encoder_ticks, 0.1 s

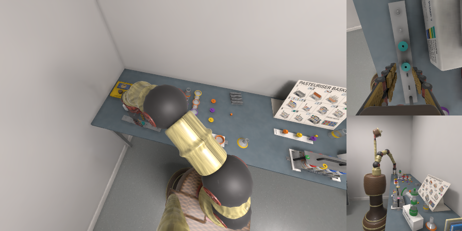R joints -61 28 32 77 -1 43 -22, 343 552 65, 0 -1 -100, 99 -12 0, 40. Torso joints 280. Base. Camera 36 218 892, 45 14 -88, 30 -95 0
1358,2370,2412,2928,2042,2532,1795,40,280,0,0,2048

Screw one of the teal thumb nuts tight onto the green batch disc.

1359,2377,2415,2925,2042,2523,1794,40,280,0,0,2048
